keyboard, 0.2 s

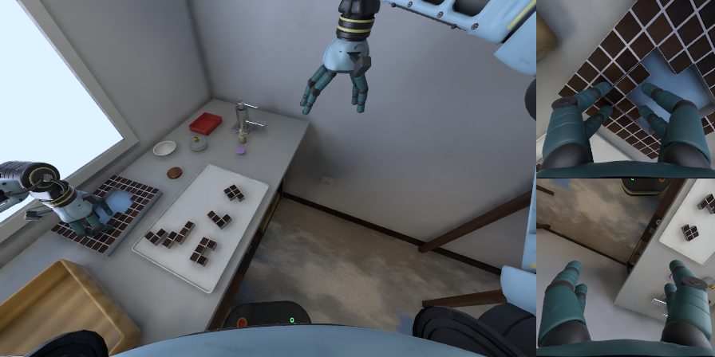R 156 232 419, 0 100 0, -100 0 -5, 112, tips 19 -66 131, 19 66 131, -19 66 131, -19 -66 131. L -513 523 246, 0 100 0, -46 0 89, 40, tips 18 28 130, 19 -28 131, -19 -27 131, -19 27 130. Base. Camera 1367, 0 78 63, 100 0 0

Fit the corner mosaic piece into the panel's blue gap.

L> r2 z3 index 0 -1 0 middle 0 -2 0 ring 0 1 0
